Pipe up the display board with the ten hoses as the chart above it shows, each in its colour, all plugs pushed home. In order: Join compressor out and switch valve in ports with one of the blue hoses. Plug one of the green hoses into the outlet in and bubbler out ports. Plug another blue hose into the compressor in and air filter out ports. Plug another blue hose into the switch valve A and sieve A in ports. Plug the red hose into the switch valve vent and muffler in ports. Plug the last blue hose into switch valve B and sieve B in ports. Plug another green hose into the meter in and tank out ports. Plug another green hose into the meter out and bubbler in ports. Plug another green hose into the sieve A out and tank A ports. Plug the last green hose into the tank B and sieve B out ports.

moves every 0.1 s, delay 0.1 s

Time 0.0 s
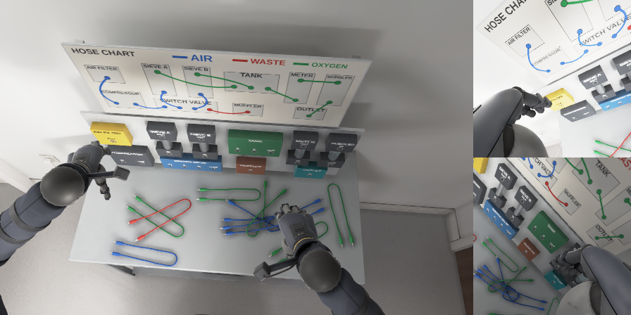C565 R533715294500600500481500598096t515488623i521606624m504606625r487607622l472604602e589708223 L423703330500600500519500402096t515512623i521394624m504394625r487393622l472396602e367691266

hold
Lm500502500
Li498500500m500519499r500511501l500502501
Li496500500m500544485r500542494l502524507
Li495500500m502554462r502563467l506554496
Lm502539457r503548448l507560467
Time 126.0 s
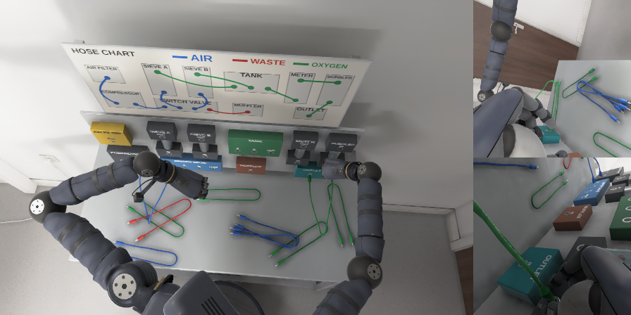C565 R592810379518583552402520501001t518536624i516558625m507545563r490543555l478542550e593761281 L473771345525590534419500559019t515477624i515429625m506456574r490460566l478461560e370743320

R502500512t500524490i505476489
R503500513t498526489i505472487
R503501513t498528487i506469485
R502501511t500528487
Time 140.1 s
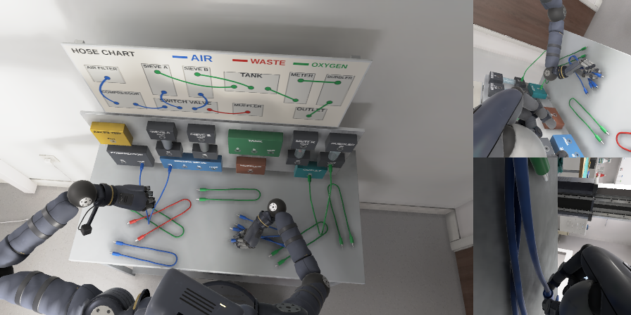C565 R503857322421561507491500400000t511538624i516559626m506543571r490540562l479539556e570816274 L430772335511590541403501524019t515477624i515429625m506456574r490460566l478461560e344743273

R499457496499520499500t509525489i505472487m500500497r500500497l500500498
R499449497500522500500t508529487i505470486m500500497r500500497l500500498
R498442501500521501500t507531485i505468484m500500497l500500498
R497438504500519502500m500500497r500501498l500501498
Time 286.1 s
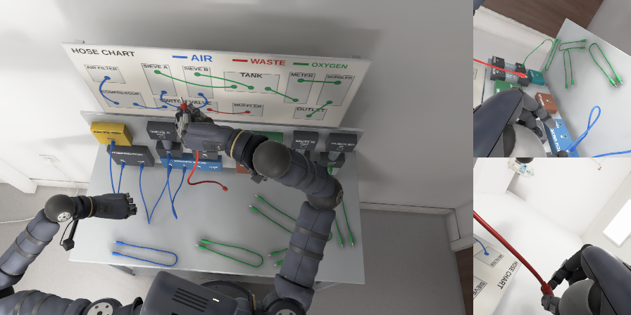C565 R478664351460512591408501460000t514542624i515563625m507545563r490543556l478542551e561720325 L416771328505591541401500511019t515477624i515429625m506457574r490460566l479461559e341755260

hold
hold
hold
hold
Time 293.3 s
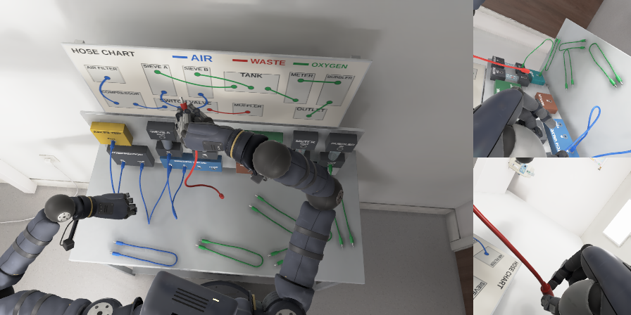C565 R478664351460512591408501460000t515541624i515563625m507545563r490543556l478542551e561720325 L416771328505591541401500511019t515477624i515429625m506457574r490460566l479461559e341755260

hold
L501500500t500501501i500499500
L507500502497499500500
L515500506494497500500t500501500
L526500511489495499500
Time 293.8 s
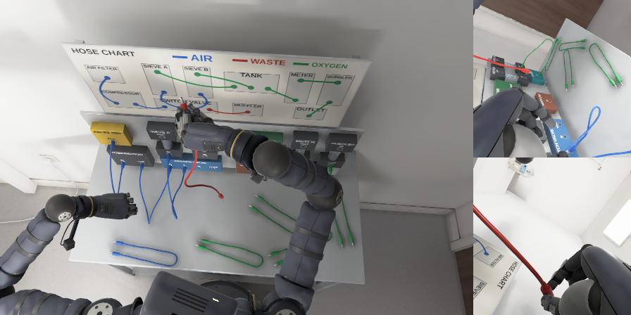C565 R478664351460512591408501460000t515541624i515563625m507545563r490543556l478542551e561720325 L417771328505592540401501510021t515478625i515428626m506457574r490460566l479461559e341756262

L537501515484493498500
L548501519480491497500
L554501521478489497500
L556502522477489496500e540503554
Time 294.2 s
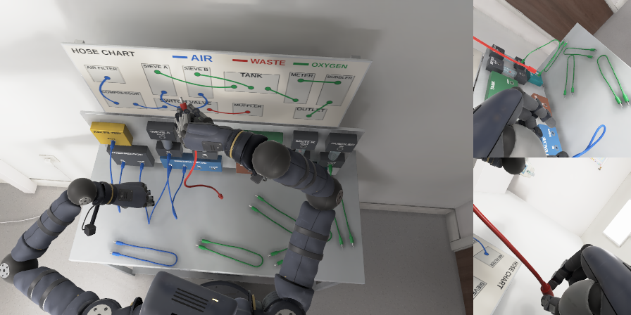C565 R478664351461512591408501460000t515541624i515563625m507545563r490543556l478542551e561720324 L435772335505599515400505498021t515478624i515428626m506457574r490460566l479461559e356763292

L556503521477490494500
L555503521477490492500
L554503521478490491500
L553504521478490490500
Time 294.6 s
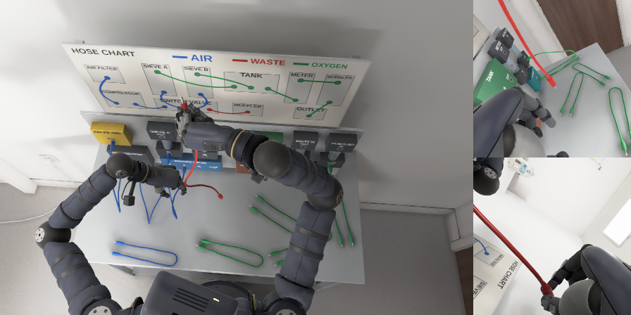C565 R478664351461512591408501460000t515541624i515563625m507545563r490543556l478542551e561720324 L459773343514597481403510480021t515478624i515428626m506457574r490460566l479461559e374765310

L552505519479491490500
L546506514483492490500
L538506507487494491500e524512508
Rt503526487i506469485 L527506497491496494500e513509503
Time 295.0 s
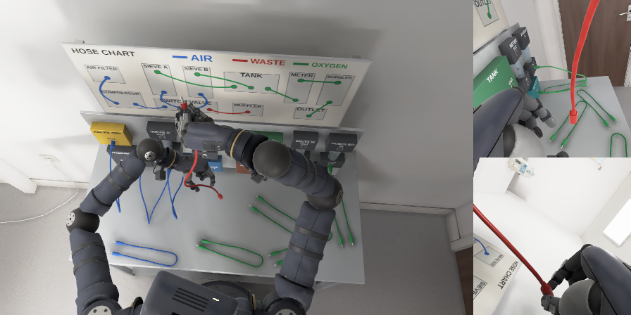C565 R478664352461512591408501460000t515541624i515563625m507545563r490543556l478542551e561720324 L481775349530585457407515465021t515478624i515428626m506457574r490460566l479461559e389770317

L519507490495497496500
L512507487
L507505486
L504504489
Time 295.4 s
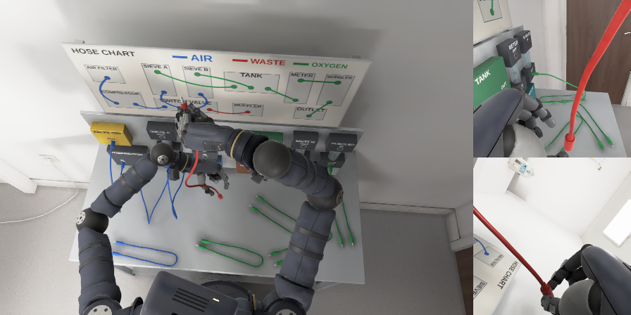C565 R478664351460512591408501460000t515541624i516563625m506545563r490543556l478542551e561720324 L489777346535581452409517461021t515478624i515428626m506457574r490460566l479461559e391773317

L503503493
hold
L500500499
hold
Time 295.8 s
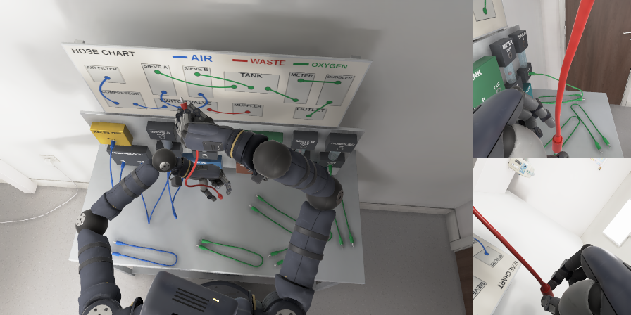C565 R478664351460512591408501460000t515541624i516563625m506545563r490543556l478542551e561720325 L490778342535581453410517461021t515478624i515428626m506457574r490460566l479461559e390774316

hold
L499500500498500502500t500496500i500505500
L498501500497500504500t500495500
L498501499498500504500i500506500
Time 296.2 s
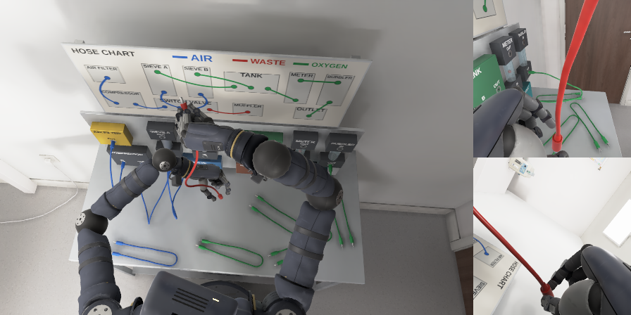C565 R478664351460512591408501460000t515541624i516563625m506545563r490543556l478542551e561720325 L490778342533580451409513460016t515475624i515431626m506457574r490460566l479461559e390773316

Lt500496500i500506500
Lt500496500i500506500
Lt500496500i500506500
Lt500496500i501506500
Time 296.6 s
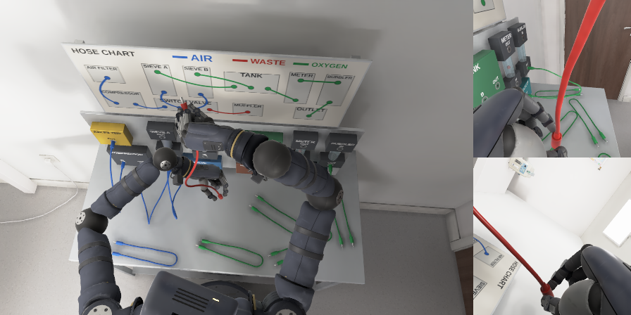C565 R478664351460512591408501460000t515541624i516563625m506545563r490543556l478542551e561720325 L489778342532581450409512460008t515470624i515438626m506457574r490460566l479461559e390773316

Lt500496500i501506500
Lt500496500i501506500
Lt500496499i500506498
Lt502484495i503517493m500500497r500499498l500500499
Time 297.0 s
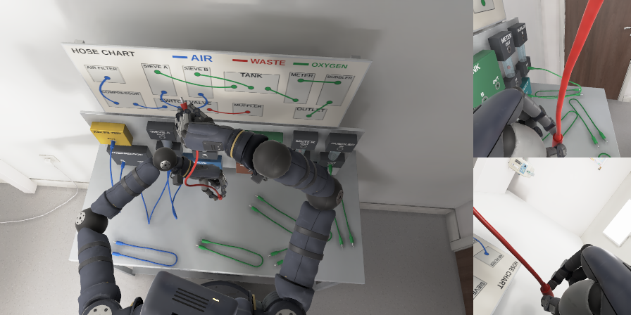C565 R478664351460512591408501460000t515541624i516563625m506545563r490543556l478542551e561720325 L489778342532581450409512460004t515468625i516443626m506457574r490460566l479461559e390773316

Lt503473489i505526487r500500497l500500497
Lt503470487i505528485m500500497r500500497
Lt503469487i505529485m500500497r500500497l501499497
Lt504470487m500500497r500500497
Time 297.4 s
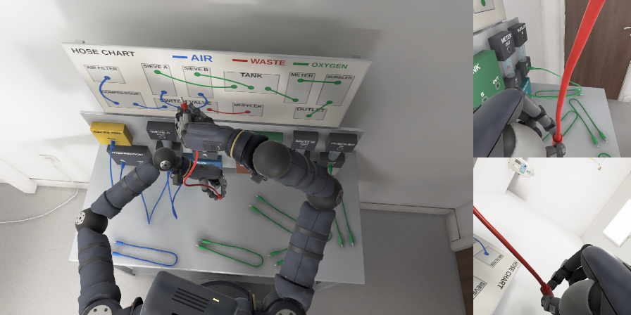C565 R478664351460512591408501460000t515541624i516563625m506545563r490543556l478542551e561720325 L489778342532581450409512460001t515467624i517444625m506456571r490460562l479461556e390773316

Lm500500497r500500497l501499498
Lm500500497r500500497l500500498
R500501500 L500499500501500500500
R503505499498502499500e506498497 L497494500503501501500m500500497r500499498l500500498
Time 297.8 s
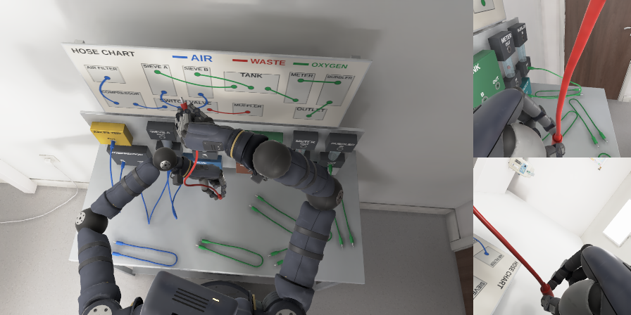C565 R478664351460512591408501460000t515541624i516563625m506545563r490543556l478542551e561720325 L489778342532581450409512460001t514466624i516444626m506456567r490460559l479460554e390773316

R507510498495505498500 L492487499507501503500
R513519496491509497500 L485476498512502506500t505470487m500500497r500499498l500499499
R519528494487512496500 L479467496517503509500
R523535493483515496500 L474459495522505511500
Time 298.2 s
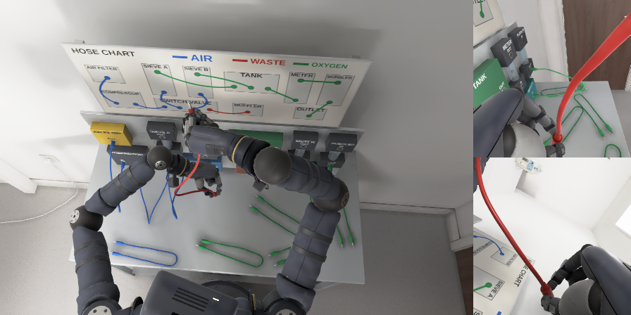C565 R484673350472525593404500471000t515541624i516563625m506545563r490543556l478542551e566720322 L483769342524590464407510465001t514466624i516444626m506456564r490459557l479459552e387764317

R526540494480517496500 L470454495526506511500m500499499r499498499l500499499
R528543495479518497500 L468452495528506511500e483455495
R528544495478518498500 L468453495528506510500
R528543495478518500500 L468453494528507509500
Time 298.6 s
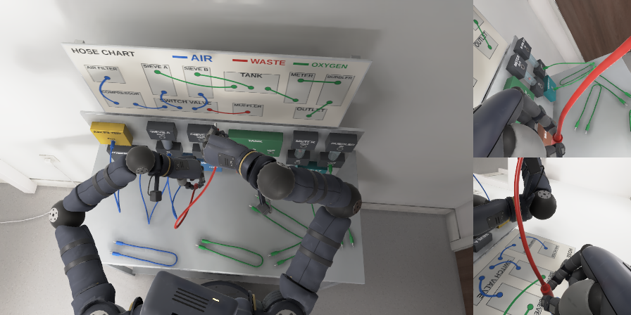C565 R496692348497553585400500497000t515541624i516563625m506545563r490543556l478542551e574721319 L469750341507600502403507477002t514466624i516444626m506455563r490457556l478458551e379746315

R529544496478518501500 L467454494528507509500
R529543497479518502500 L468454495528507508500
R530544497479519503500 L471454496529507507500
R530544497479519505500 L478453497529508505500
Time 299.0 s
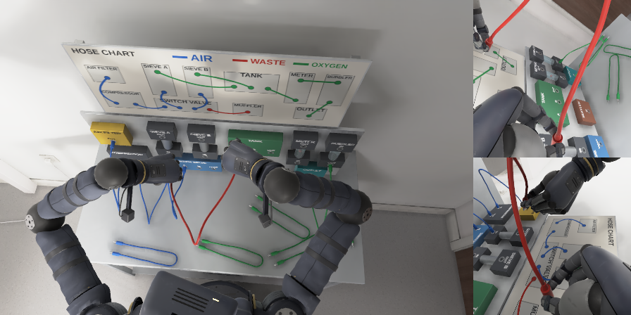C565 R508709346514574566402500521000t515541624i516563625m506545563r490543556l478542551e580726316 L457732341498592539401503488002t515466624i516444626m506455563r490457556l478458551e373737311

R530543497480518507500 L487450500528509504500
R528539498483516507500 L498447503528510502500
R524534498486513506500 L506445506529510500500e504483497
R518524499490509505500e516514485 L511444507529510499500t506470487
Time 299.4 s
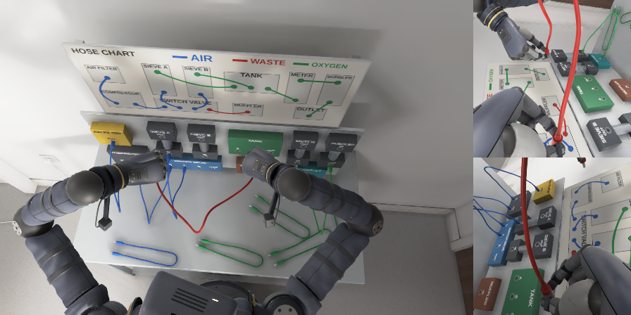C565 R521728344519590538411499545000t515541624i516562625m506545563r490543556l478542551e590736311 L453709342502567574400501502002t515466624i516444626m506455563r490457556l478458551e370729307

R511515499493506504500 L512443508528510498500
R504507499 L512442509528510496500
R500502500499501500500 L511444509528510495500
L510450509525509494500
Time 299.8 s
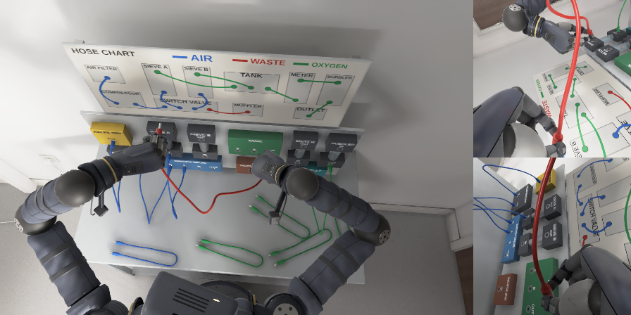C565 R525734343517594529415500552000t514541624i516562625m506545563r490543556l478542551e596740306 L459679347518526595402500519002t516466624i516444626m506455563r490457556l478458551e376723309

L509458509521508494500
L507470507516506496500
L505481504510504497500
Rt504527487i505470486 L502491502505502498500
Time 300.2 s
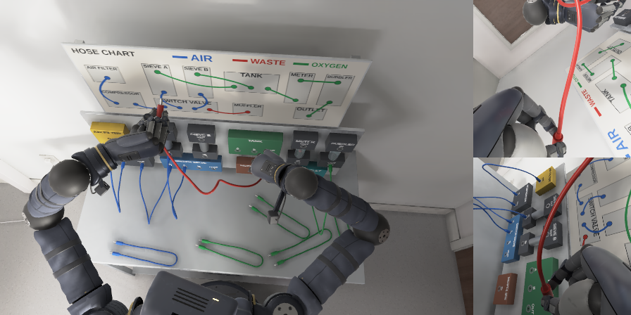C565 R525734343518594529415500552000t514541624i516562625m506545563r490543556l478542551e595740306 L462664350528502596404500528002t517466624i516444626m506455563r490457556l478458551e379724311

hold
hold
hold
hold
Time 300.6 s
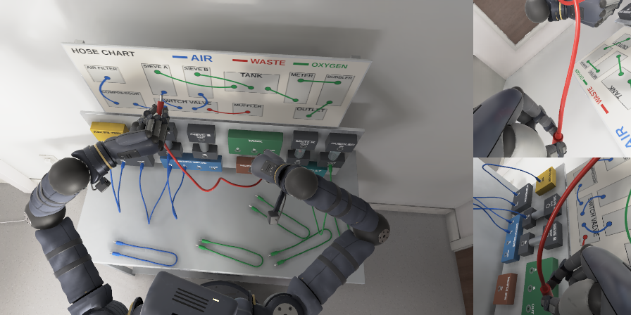C565 R525734343518594529415500552000t515541624i517562625m506545563r490543556l478542551e595740306 L462664350529500596404501529002t517466624i516444626m506455563r490457556l478458551e379724312

hold
hold
hold
hold
Lt503471487
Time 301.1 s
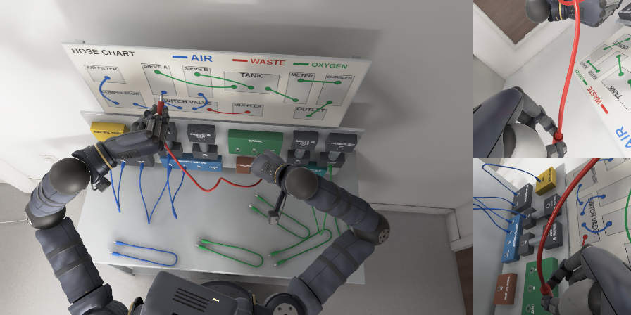C565 R525734343518594529415500552000t515541624i517562625m506545563r490543556l478542551e595740306 L463664350529500596404501529002t517466624i516444626m506455563r490457556l478458551e379724312

Rt505527487i504470486
hold
hold
hold
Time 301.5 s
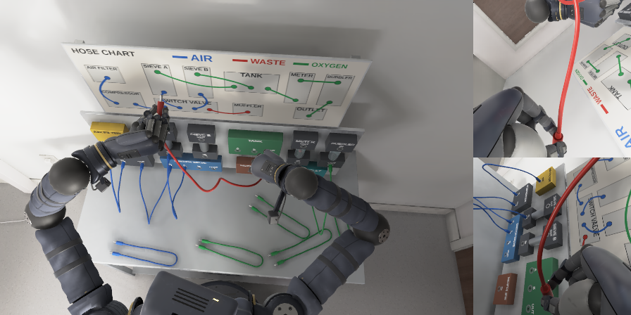C565 R525734343518594529415500552000t515541624i516562625m506545563r490543556l478542551e595740306 L463664350529500596404501529001t517466624i516444626m506455563r490457556l478458551e379724312

hold
hold
Lt502471487i506530484
hold
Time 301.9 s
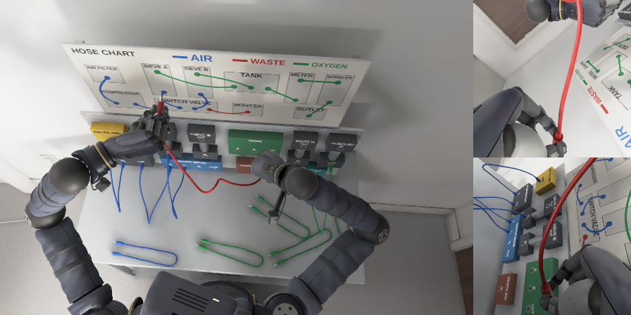C565 R525734343518594529415500552000t517541624i515562625m507545563r490543556l478542551e595740306 L462664350529500596404501529001t517466624i516444626m506455563r490457556l478458551e379724312

Rt502523490i504476490
Rt501509497i502490497
Rt500499500i500501500
Rt500498500i500502500
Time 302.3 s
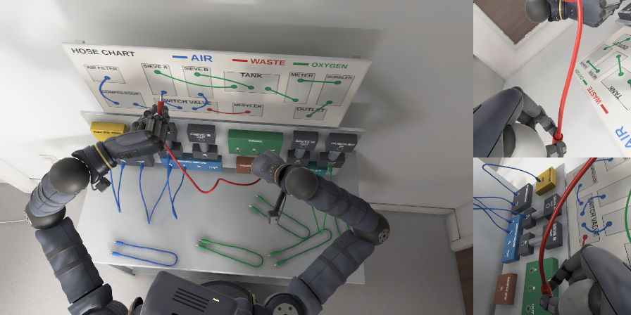C565 R525734343518594529415500552000t517540624i515563625m507545563r490543556l478542551e595740306 L463664350529500596404501529001t517466624i516444626m506455563r490457556l478458551e379724312

Rt499497500i500503500
Rt499490500i500506500m500500502r500499502l500499501
Rt499481500i500514500r500498504l500498504
Ri500510500m500498507r500497505l501497504
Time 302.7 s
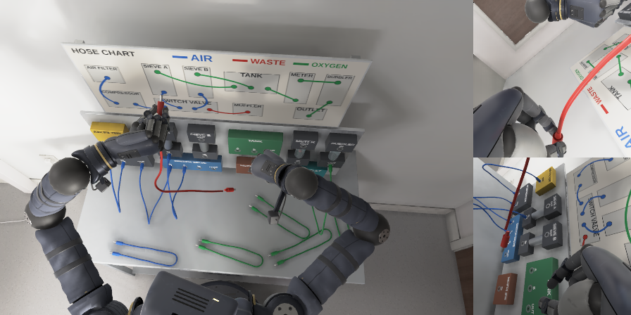C565 R525734343518594529415500552009t516533624i515569625m506545564r490543557l478541551e595740306 L463664350529500596404501529001t517466624i516444626m506455563r490457556l478458551e379724312

Rt499490500i500504500m500498508r500499506l501499505
Rt499496500m500500507 Lt501471487
Rr500501503l500500503
Rm500501502r500500502
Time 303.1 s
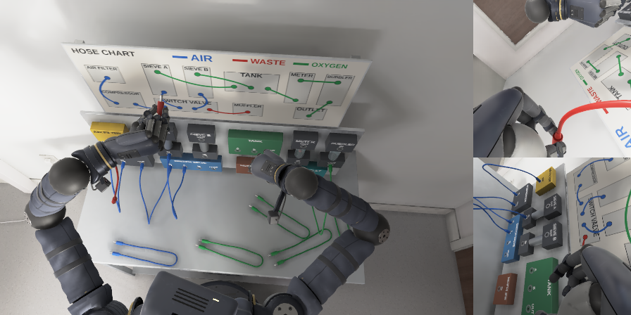C565 R525734343518594529415500552025t515519624i515576625m507543572r490541563l479539557e595740306 L462664350529500596404501529001t516466624i516444626m506455563r490457556l478458551e379724312

Rl500500502
R500498499r500499501
R500495499r500499501
R500491500
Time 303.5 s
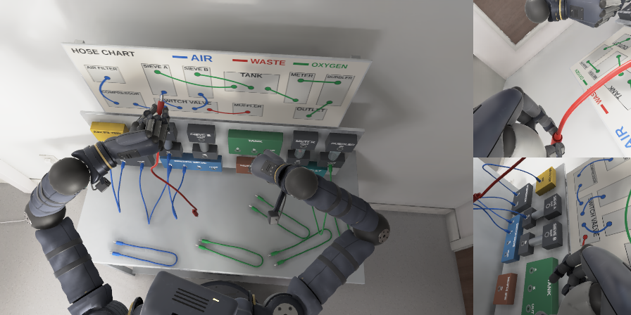C565 R525734343518594529415500552026t515519624i515575625m506544574r490541565l478539559e595740306 L463664350529500596404501529001t514466624i516444626m506455563r490457556l478458551e379724312

R500487500
R501486499501498500500
R502486498501494500500
R503490496501489499500
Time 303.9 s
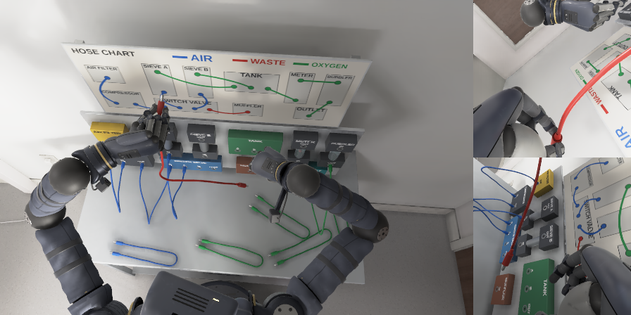C565 R525728343517594530413499550026t515519624i515575625m506544574r490540566l478539559e594737307 L462664350529500596404501529001t514466624i516444626m506455563r490457556l478458551e379724312

R503494494502484499500
R504499492502479499500
R505502491502475499500
R506503491503474499500
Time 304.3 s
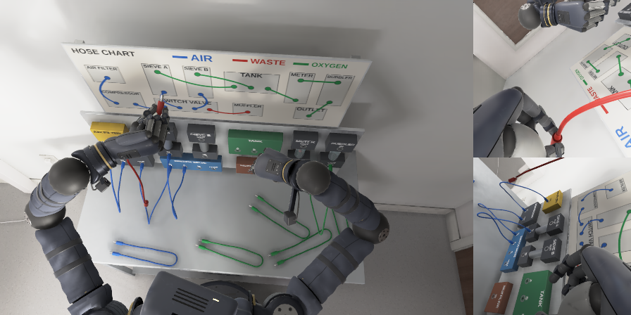C565 R526726340509593536403500525026t515519624i515575625m506544574r490540566l478539559e595740306 L462664350529500596404501529001t513466624i516444626m506455563r490457556l478458551e379724312

R505503491503474500500 Lt506471487
R505503492502476500500
R504502493502480500500
R503502495501486500500
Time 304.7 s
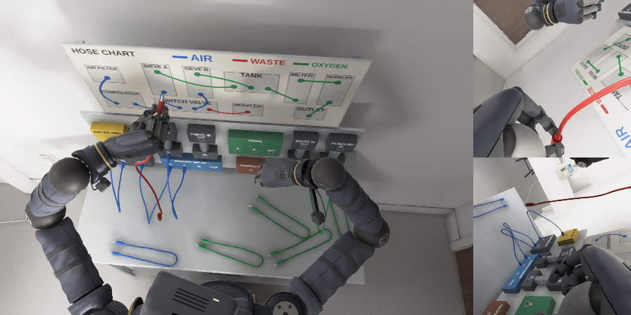C565 R528727337495591541401500489026t515519624i515575625m506544574r490540566l478539559e597745305 L463664350529500596404501529001t514466624i516444626m506455563r490457556l478458551e379724312

R502501497501490500500
hold
R500500499
hold
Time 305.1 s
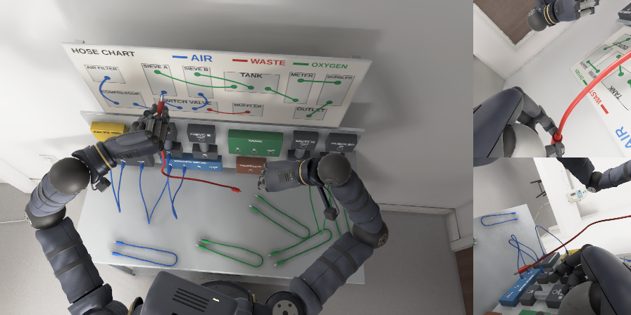C565 R528727335490590542403500477026t515519624i515575625m506544574r490540566l478539559e597746305 L463664350529500596404501529001t514466624i516444626m506455563r490457556l478458551e379724312

hold
hold
hold
hold
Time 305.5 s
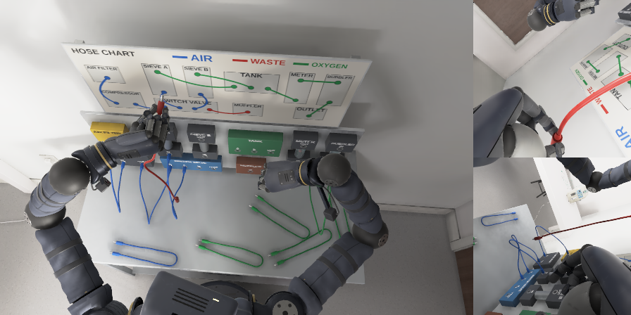C565 R528727335490590542403500477026t515519624i515575625m506544574r490540566l478539559e597746305 L463664350529500596404501529001t514466624i516444626m506455563r490457556l478458551e379724312

hold
hold
hold
hold
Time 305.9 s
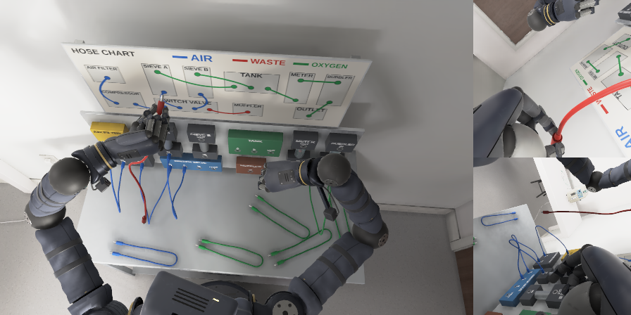C565 R528727335490590542403500477026t515519624i515575625m506544574r490540566l478539559e597746305 L463664350529500596404501529001t514466624i516444626m506455563r490457556l478458551e379724312

hold
hold
hold
Lt506471487
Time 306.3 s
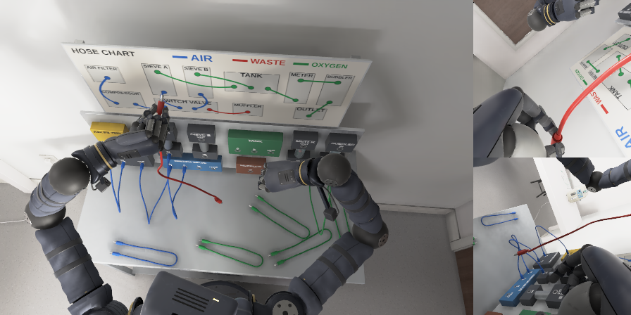C565 R528727335490590542403500477026t515519624i515575625m506544574r490540566l478539559e597746305 L463664350529500596404501529001t514466624i516444626m506455563r490457556l478458551e379724312

hold
hold
hold
hold
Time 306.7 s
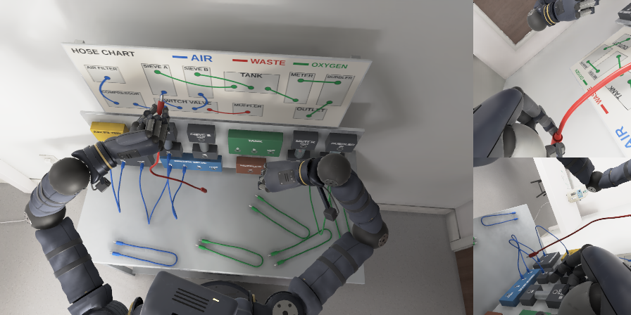C565 R528727335490590542403500477026t515519624i515575625m506544574r490540566l478539559e597746305 L463664350529500596404501529001t515466624i516444626m506455563r490457556l478458551e379724312

hold
hold
hold
hold
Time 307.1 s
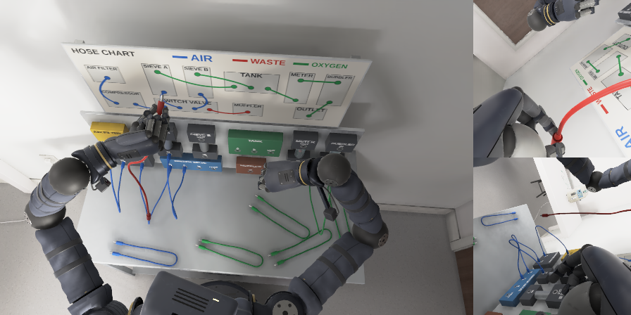C565 R528727335490590542403500477026t515519624i515575625m506544574r490540566l478539559e597746305 L463664350529500596404501529001t515466624i516444626m506455563r490457556l478458551e379724312

hold
hold
hold
hold
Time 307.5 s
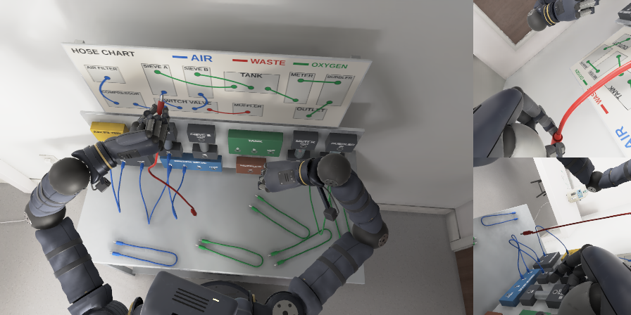C565 R528727335490590542403500477026t515519624i515575625m506544574r490540566l478539559e597746305 L463664350529500596404501529001t515466624i516444626m506455563r490457556l478458551e379724312

hold
hold
hold
hold
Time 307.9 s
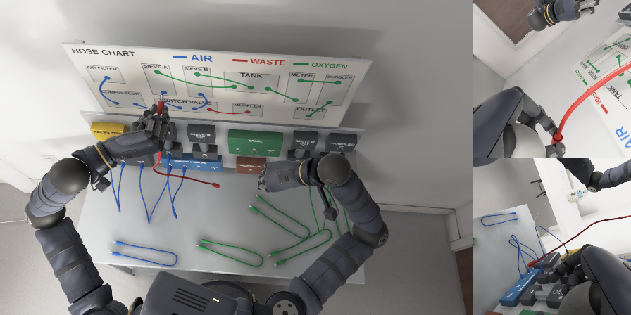C565 R528727335490590542403500477026t515519624i515575625m506544574r490540566l478539559e597746305 L463664350529500596404501529001t515466624i516444626m506455563r490457556l478458551e379724312

hold
hold
hold
hold
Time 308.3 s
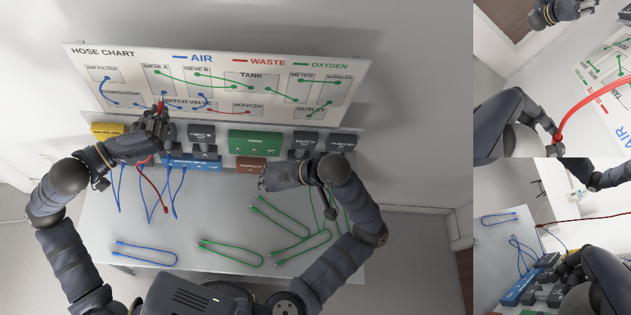C565 R528727335490590542403500477026t515519624i515575625m506544574r490540566l478539559e597746305 L463664350529500596404501529001t515466624i516444626m506455563r490457556l478458551e379724312

hold
hold
hold
hold
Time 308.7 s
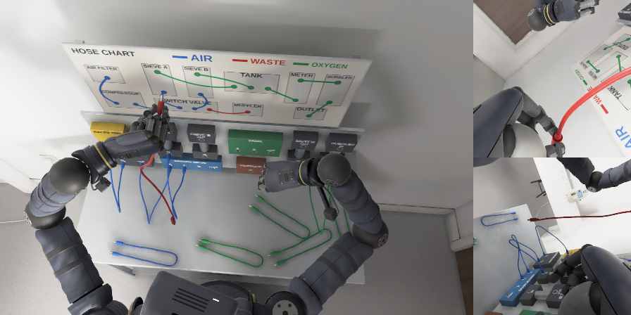C565 R528727335490590542403500477026t515519624i515575625m506544574r490540566l478539559e597746305 L463664350529500596404501529001t515466624i516444626m506455563r490457556l478458551e379724312

hold
hold
hold
hold
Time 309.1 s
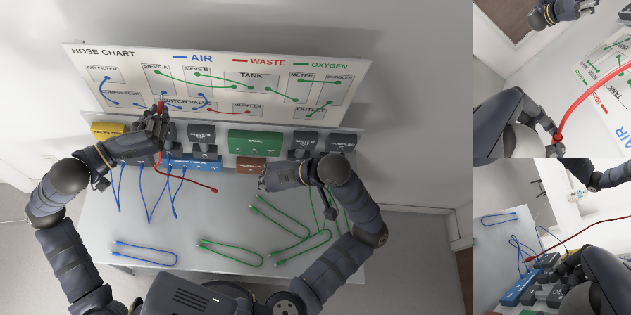C565 R528727335490590542403500477026t515519624i515575625m506544574r490540566l478539559e597746305 L463664350529500596404501529001t515466624i516444626m506455563r490457556l478458551e379724312

hold
Lt506471487
hold
hold
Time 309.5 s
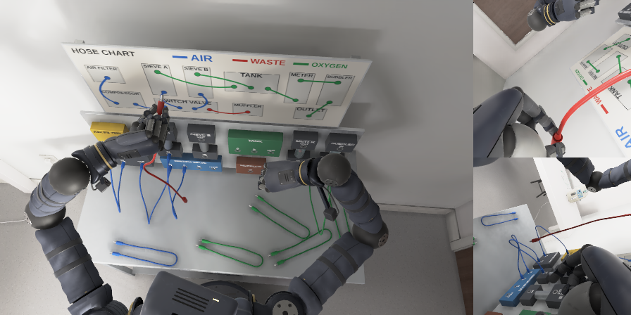C565 R528727335490590542403500477026t515519624i515575625m506544574r490540566l478539559e597746305 L463664350529500596404501529001t515466624i516444626m506455563r490457556l478458551e379724312

hold
hold
hold
hold
